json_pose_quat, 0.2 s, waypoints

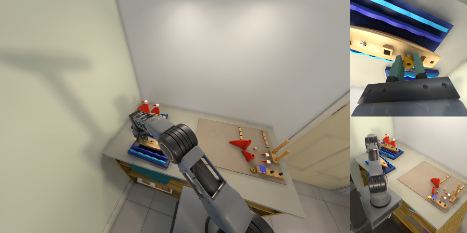R 378 500 918, 0 0 -100, -43 90 0, 25. Base. Camera 18 189 1555, 67 19 -71, 27 -96 0
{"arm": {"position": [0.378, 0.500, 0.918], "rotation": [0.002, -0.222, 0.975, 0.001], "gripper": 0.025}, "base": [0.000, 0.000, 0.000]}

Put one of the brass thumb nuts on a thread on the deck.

{"arm": {"position": [0.379, 0.501, 0.913], "rotation": [0.000, -0.221, 0.975, -0.001], "gripper": 0.001}}
